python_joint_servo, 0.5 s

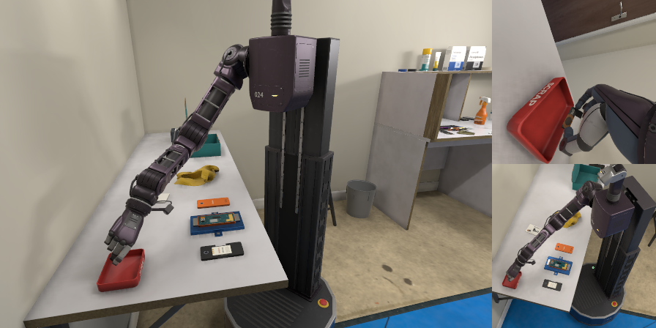R joints 35 12 -42 58 13 -34 -25, 631 -95 810, 44 -37 -82, 64 76 0, 24, tips 14 15 91, 13 64 92, 6 38 52, -9 36 47, -18 35 43. Torso joints 755. Base. Camera 858 509 1257, -73 -59 -34, -63 78 -1
arm.servo_j([0.613, 0.215, -0.725, 1.012, 0.221, -0.592, -0.432])
arm.gripper.move(0.024)
arm.move_thumb(0.014, 0.015, 0.091)
arm.move_index(0.013, 0.064, 0.092)
arm.move_middle(0.006, 0.038, 0.052)
arm.move_ring(-0.009, 0.036, 0.047)
arm.move_little(-0.018, 0.035, 0.043)
torso.move(0.755)
base.move(0.000, 0.000, 0.000)

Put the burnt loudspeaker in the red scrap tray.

arm.servo_j([0.637, 0.177, -0.734, 0.879, 0.229, -0.500, -0.449])
arm.gripper.move(0.009)
arm.move_thumb(0.014, 0.025, 0.088)
arm.move_index(0.015, 0.054, 0.089)
arm.move_ring(-0.009, 0.035, 0.047)
